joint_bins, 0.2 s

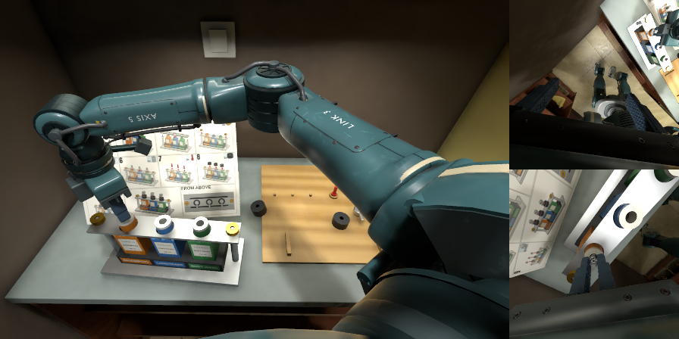R joints 91 11 -94 76 -88 86 -36, 502 -3 168, 0 0 -100, -98 -19 0, 13. L joints -10 140 48 90 -36 110 -142, 331 253 542, 0 0 -100, 0 -100 0, 110. Torso joints 464. Base. Head -35 41. Camera 98 -48 550, 61 -43 -66, -58 -82 0

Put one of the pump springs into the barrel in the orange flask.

127 128 128 128 127 127 128 20 128 128 128 128 128 128 128 255 128 128 128 128 128 128
